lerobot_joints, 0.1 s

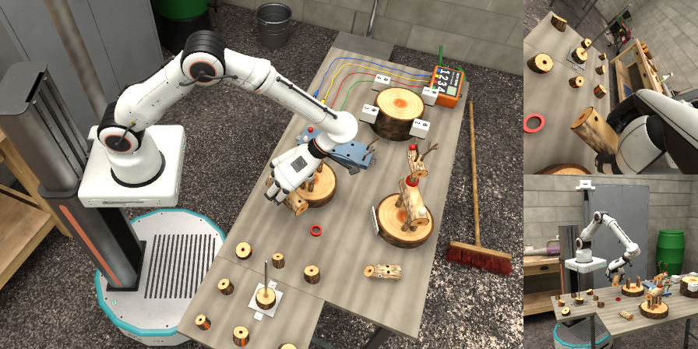R joints 3 40 88 -48 110 103, 527 -68 950, -18 23 -96, -80 -60 1, 49, tips 22 28 177, 33 98 178, 9 98 178, -14 59 81, -31 59 74. Torso joints 595. Base. Camera 446 -801 2026, 0 60 -80, 100 -1 0
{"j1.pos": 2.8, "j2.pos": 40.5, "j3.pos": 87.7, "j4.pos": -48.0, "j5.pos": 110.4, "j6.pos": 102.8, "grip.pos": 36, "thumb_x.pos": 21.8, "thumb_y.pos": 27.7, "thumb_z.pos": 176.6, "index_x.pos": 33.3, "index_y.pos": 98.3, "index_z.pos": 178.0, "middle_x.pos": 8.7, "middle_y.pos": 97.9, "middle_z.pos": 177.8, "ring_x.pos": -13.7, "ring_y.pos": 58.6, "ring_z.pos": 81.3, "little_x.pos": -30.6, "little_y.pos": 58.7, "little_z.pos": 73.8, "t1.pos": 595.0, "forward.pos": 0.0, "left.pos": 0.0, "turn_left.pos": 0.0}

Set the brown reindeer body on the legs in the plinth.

{"j1.pos": 4.8, "j2.pos": 40.4, "j3.pos": 81.9, "j4.pos": -46.9, "j5.pos": 121.8, "j6.pos": 104.6, "grip.pos": 25, "thumb_x.pos": 23.6, "thumb_y.pos": 56.0, "thumb_z.pos": 170.4, "index_x.pos": 31.6, "index_y.pos": 83.1, "index_z.pos": 174.1, "middle_x.pos": 8.1, "middle_y.pos": 84.0, "middle_z.pos": 173.4, "ring_x.pos": -14.7, "ring_y.pos": 59.2, "ring_z.pos": 79.9, "little_x.pos": -30.5, "little_y.pos": 59.2, "little_z.pos": 72.1, "t1.pos": 595.1, "forward.pos": 0.0, "left.pos": 0.1, "turn_left.pos": 0.0}
